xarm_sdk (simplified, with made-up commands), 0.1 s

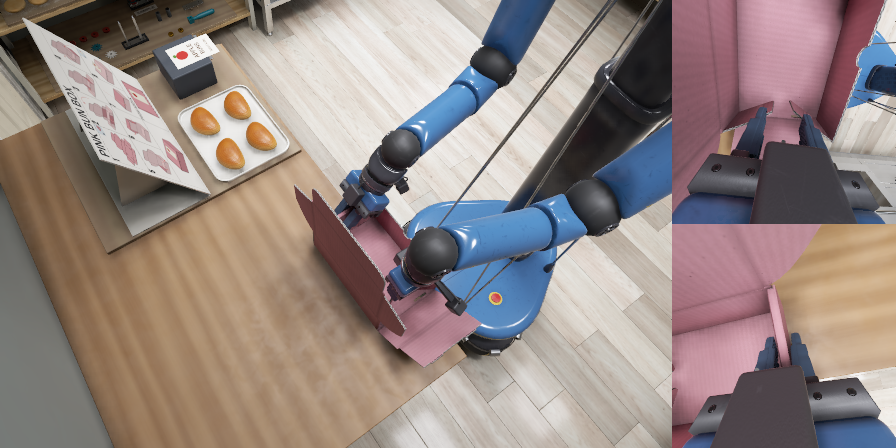R 591 -118 940, 59 0 -81, 0 -100 -1, 21. L 567 83 979, -3 -10 -99, -100 1 3, 47. Base. Camera 868 263 1866, -26 -37 -89, -84 54 2
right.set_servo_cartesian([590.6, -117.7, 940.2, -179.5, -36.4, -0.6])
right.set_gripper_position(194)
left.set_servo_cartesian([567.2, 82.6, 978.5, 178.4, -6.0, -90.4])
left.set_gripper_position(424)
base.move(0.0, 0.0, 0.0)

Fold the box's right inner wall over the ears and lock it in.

right.set_servo_cartesian([591.4, -121.3, 939.9, -182.3, -36.2, 0.6])
right.set_gripper_position(104)
left.set_servo_cartesian([566.1, 83.9, 973.4, 178.1, -5.8, -90.5])
left.set_gripper_position(430)
base.move(-0.1, -0.3, 0.0)
